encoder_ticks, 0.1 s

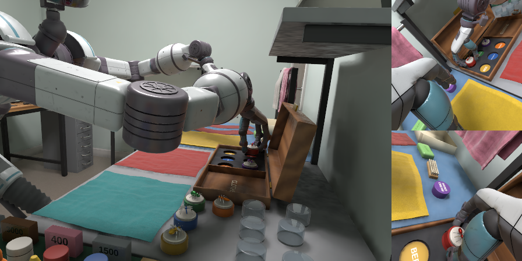R joints 114 19 -79 90 57 -66 37, 826 146 829, 0 0 -100, 81 58 0, 42, tips 21 26 153, 30 89 154, 6 89 154. L joints 102 77 -52 112 95 -69 -6, 678 376 966, 0 0 -100, -77 64 0, 119, tips 22 14 152, 30 -130 154, 6 -130 154. Torso joints 291. Camera 648 -844 1096, -3 98 -22, 100 5 6
3341,2266,1145,3068,2698,1301,2466,42,21,26,153,30,89,154,6,89,154,3212,2923,1460,3325,3127,1258,1976,119,22,14,152,30,-130,154,6,-130,154,291

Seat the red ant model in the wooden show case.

3336,2266,1142,3067,2692,1307,2468,27,22,38,151,30,81,153,6,85,154,3212,2923,1460,3325,3127,1258,1976,119,22,14,152,30,-130,154,6,-130,154,291
